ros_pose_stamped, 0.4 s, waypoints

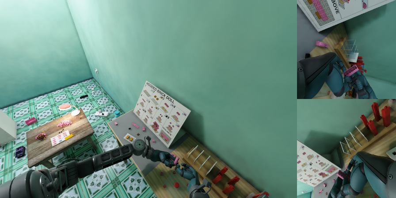R 485 153 890, 0 97 -25, 76 -16 -63, 15, tips 17 26 106, 17 68 108, 6 44 74, -10 40 66. L 474 156 870, 2 -97 23, -75 14 64, 4, tips 18 -33 106, 18 -59 107, 7 -45 63, -10 -43 56. Base. Head 51 41. Camera 214 65 1541, 48 58 -66, 77 -64 0
right_pose: {position: {x: 0.4847, y: 0.1527, z: 0.8896}, orientation: {x: -0.719, y: -0.330, z: -0.256, w: 0.556}}
right_gripper: {position: 0.0146}
right_thumb: {thumb_x: 0.0168, thumb_y: 0.0264, thumb_z: 0.1064}
right_index: {index_x: 0.0172, index_y: 0.0681, index_z: 0.1077}
right_middle: {middle_x: 0.0061, middle_y: 0.0439, middle_z: 0.0745}
right_ring: {ring_x: -0.0099, ring_y: 0.0400, ring_z: 0.0660}
left_pose: {position: {x: 0.4743, y: 0.1564, z: 0.8701}, orientation: {x: 0.567, y: -0.249, z: 0.331, w: 0.712}}
left_gripper: {position: 0.0038}
left_thumb: {thumb_x: 0.0184, thumb_y: -0.0332, thumb_z: 0.1060}
left_index: {index_x: 0.0183, index_y: -0.0589, index_z: 0.1072}
left_middle: {middle_x: 0.0067, middle_y: -0.0451, middle_z: 0.0630}
left_ring: {ring_x: -0.0099, ring_y: -0.0432, ring_z: 0.0556}
base: {forward: 0.0000, left: 0.0000, turn_left: 0.000}
head: {pan: 0.882, tilt: 0.721}

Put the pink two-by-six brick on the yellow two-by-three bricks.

right_pose: {position: {x: 0.4855, y: 0.1786, z: 0.8819}, orientation: {x: -0.714, y: -0.314, z: -0.254, w: 0.571}}
right_gripper: {position: 0.0145}
right_thumb: {thumb_x: 0.0171, thumb_y: 0.0266, thumb_z: 0.1061}
right_index: {index_x: 0.0167, index_y: 0.0684, index_z: 0.1080}
right_middle: {middle_x: 0.0061, middle_y: 0.0440, middle_z: 0.0742}
right_ring: {ring_x: -0.0099, ring_y: 0.0401, ring_z: 0.0658}
left_pose: {position: {x: 0.4741, y: 0.1570, z: 0.8700}, orientation: {x: 0.568, y: -0.249, z: 0.331, w: 0.711}}
left_gripper: {position: 0.0000}
left_thumb: {thumb_x: 0.0185, thumb_y: -0.0376, thumb_z: 0.1037}
left_index: {index_x: 0.0195, index_y: -0.0527, index_z: 0.1043}
left_middle: {middle_x: 0.0068, middle_y: -0.0452, middle_z: 0.0630}
left_ring: {ring_x: -0.0099, ring_y: -0.0433, ring_z: 0.0556}
base: {forward: -0.0001, left: 0.0000, turn_left: 0.000}
